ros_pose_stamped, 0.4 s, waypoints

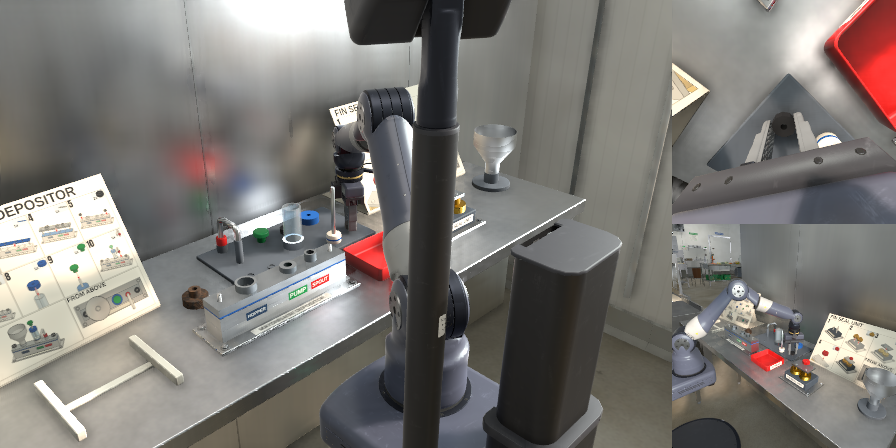R 556 -285 929, -1 0 -100, -86 50 0, 31. Base. Camera -495 692 1647, 67 -59 -45, -67 -74 -2
pose: {position: {x: 0.5560, y: -0.2855, z: 0.9292}, orientation: {x: 0.499, y: -0.867, z: 0.000, w: 0.004}}
gripper: {position: 0.0306}
base: {forward: 0.0000, left: 0.0000, turn_left: 0.000}

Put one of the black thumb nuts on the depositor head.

pose: {position: {x: 0.5538, y: -0.2851, z: 0.9453}, orientation: {x: 0.499, y: -0.867, z: 0.001, w: 0.003}}
gripper: {position: 0.0197}
base: {forward: 0.0001, left: 0.0000, turn_left: -0.001}
